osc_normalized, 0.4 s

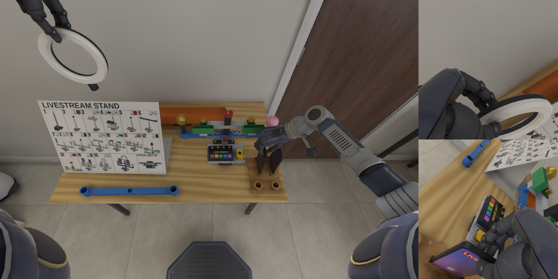R 498 -224 156, 8 4 -100, 3 100 4, 9, tips 15 32 124, 24 56 126, 6 57 125, -10 42 56, -22 42 51. L 577 362 578, 0 0 -100, -100 -1 0, 16, tips 15 -30 124, 25 -61 126, 6 -62 125, -10 -43 56, -22 -42 51. Base. Head 0 55. Camera 107 0 803, 57 0 -82, 0 -100 0

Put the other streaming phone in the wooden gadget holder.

[-0.234, -0.006, 0.429, 0.000, 0.000, 0.000, -0.32, -0.001, -0.158, 0.007, 0.000, 0.184, 0.000, 0.000, 0.174, 0.006, 0.001, -0.010, 0.049, 0.003, -0.011, 0.037, 0.000, 0.000, 0.000, 0.000, 0.000, 0.000, 0.97, 0.000, 0.000, 0.000, 0.000, 0.000, 0.000, 0.000, 0.000, 0.000, 0.000, 0.000, 0.000, 0.000, 0.000, 0.000, 0.000, 0.000, 0.000, 0.000, 0.000]
